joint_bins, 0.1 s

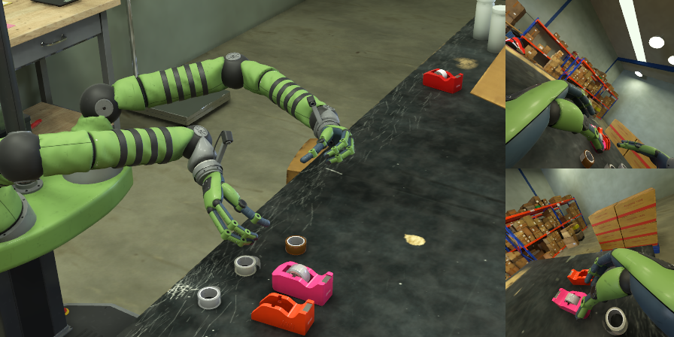R joints 10 56 55 94 -124 93 172, 795 -88 113, 82 12 -57, 16 -99 3, 51, tips 15 8 146, 23 74 144, 6 74 143. L joints 51 66 70 79 30 32 -40, 783 195 147, 3 -99 -11, -95 1 -32, 50, tips 15 -8 146, 23 -73 144, 6 -73 144. Torso joints 445. Camera 1527 -1199 986, -48 73 -48, 84 54 -3

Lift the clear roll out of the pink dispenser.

129 141 139 121 114 139 127 111 128 128 128 128 128 128 128 128 128 128 134 131 126 130 129 125 107 128 128 128 128 128 128 128 128 128 128
